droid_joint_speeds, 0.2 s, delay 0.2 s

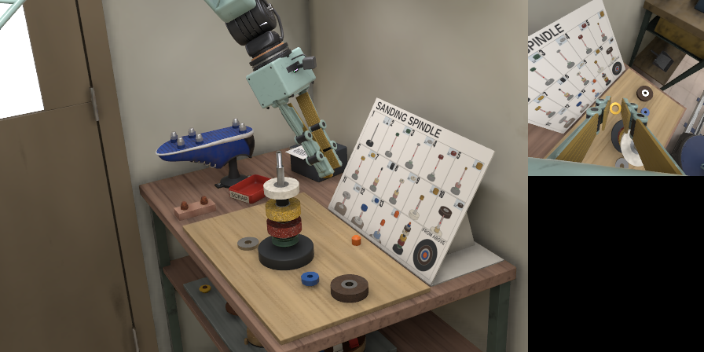R joints -25 52 85 -41 46 -68, 932 251 227, 27 -39 -88, -83 -55 -2, 26. Torso joints 230. Camera 225 -1036 858, 36 84 -41, 90 -43 -8

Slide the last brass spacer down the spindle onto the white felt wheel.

[-0.12, -0.34, 0.43, -0.14, -0.15, -0.04, 0.88, 0.000]
